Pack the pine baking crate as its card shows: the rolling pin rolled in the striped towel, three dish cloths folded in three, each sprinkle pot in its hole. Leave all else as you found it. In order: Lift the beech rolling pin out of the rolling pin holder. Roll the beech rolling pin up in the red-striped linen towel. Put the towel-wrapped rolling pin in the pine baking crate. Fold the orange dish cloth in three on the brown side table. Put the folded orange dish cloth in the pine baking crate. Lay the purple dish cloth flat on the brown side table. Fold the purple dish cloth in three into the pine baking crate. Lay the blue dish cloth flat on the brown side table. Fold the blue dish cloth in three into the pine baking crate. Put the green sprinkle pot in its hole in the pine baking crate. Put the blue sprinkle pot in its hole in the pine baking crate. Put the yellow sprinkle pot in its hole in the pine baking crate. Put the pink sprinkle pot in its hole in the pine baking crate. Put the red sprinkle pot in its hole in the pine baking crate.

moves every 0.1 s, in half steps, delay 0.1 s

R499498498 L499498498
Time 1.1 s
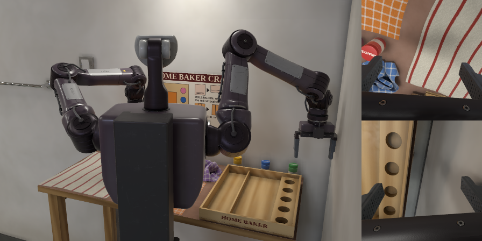C516 R619624542500600500599500488110e546525532 L451631608500600500401500512110e393554563

B500504498
B501513492
L495500498 B503525485
B504537478
B505547472
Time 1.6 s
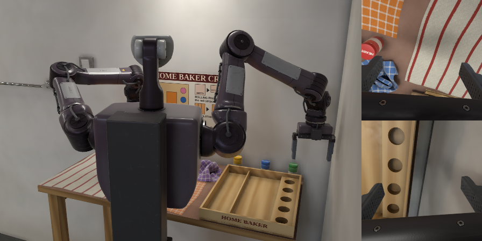C516 R615624539499600500599501485110e542525531 L449631611499600500401499515110e389554567

B506554468
B507558466
B507559465
B507558465
B507554467
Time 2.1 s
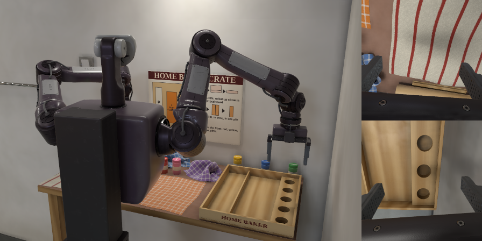C516 R590624530500600500596500472110e519525531 L434631622500600500404500528110e372554585

B506547471
B504539477
B503529483
B502516490
hold
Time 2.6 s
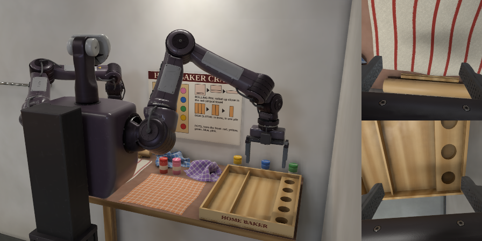C516 R572623526500600500593500464110e500525533 L425631632500600500407500536110e359554602

hold
hold
hold
hold
hold
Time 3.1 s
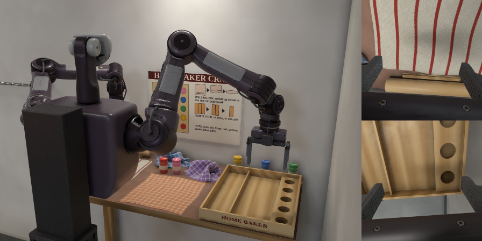C516 R573624525499600500593501463110e499525533 L427631631500600500407500537110e359554603

hold
hold
hold
R499496498 L499496498
R497486499e503490501 L497486499e505488502
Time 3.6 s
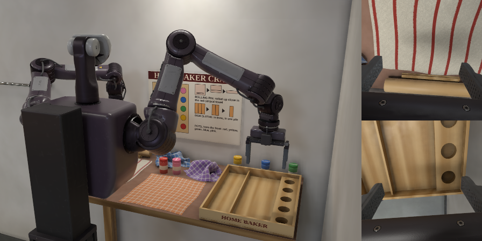C516 R572624525500600500593500463110e499525533 L426631632500600500407500537110e359554603

R497470499e503472501 L497472499e503472503
R497458497e501460502 L497458497e503460503
R497448497e500456500 L497448497e504456500
R497448499e499458498 L499448498e506456500
R499452498e499460498 L499454498e506458500
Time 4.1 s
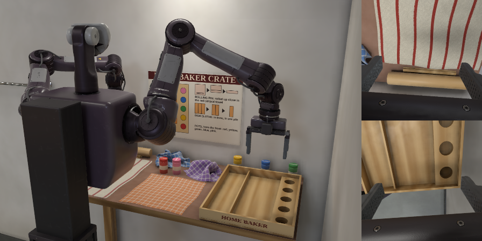C516 R572613525500600500593500463110e499517533 L426620632500600500407500537110e359546603

R499460498e503462501 L499460498e505462502
R497462499e503462503 L499462498e503462503
R497460499e503462501 L497460497e503460503
R497458499e503462501 L497460497e503462501
R497468499e506464504 L497468499e504466505
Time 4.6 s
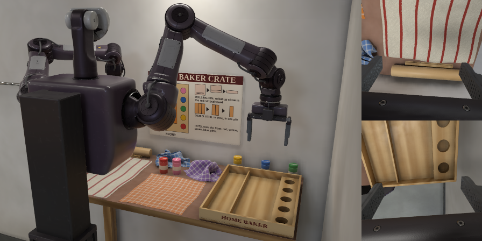C516 R572602525500600500593500463110e498505533 L426609632500600500407500537110e359534603

R499484496e507478506 L497484499e504478505
R499496498
L499500498
hold
R497496497
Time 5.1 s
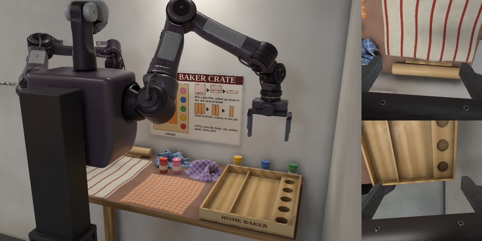C516 R573599525499600500593500463110e499500533 L426606632500600500407500537110e359529603

L497498497500500500460
L496498500500502500460
L497498503502506499460e506490498
L497500508503512501500e510482494
L496504512504518500460e514480492
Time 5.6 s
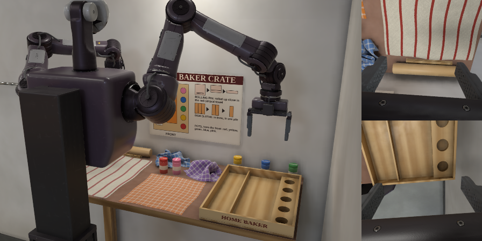C516 R572599525500600500593500463110e499500533 L426606633500600501408500540090e359528603

L496506517504522500472e513480490
L496508521504526500500e513484495
L496510523507528501500
L496514521507528501500
L496516521506528500500
